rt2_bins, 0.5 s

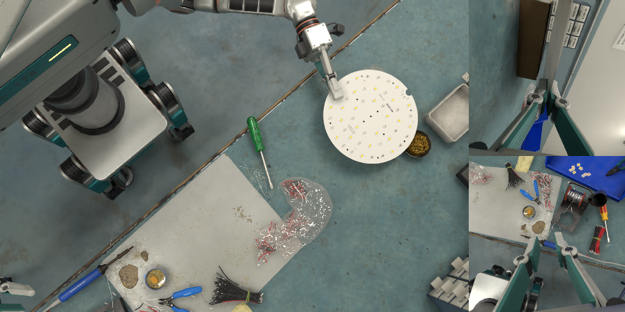R 456 -286 300, 49 22 -85, 41 -91 0, 25. L 539 524 61, 94 -33 -5, 5 -1 100, 1. Camera 600 119 1039, -11 10 -99, 66 76 0

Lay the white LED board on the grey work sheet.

0 128 128 128 128 128 128 211 117 55 146 128 126 98 255
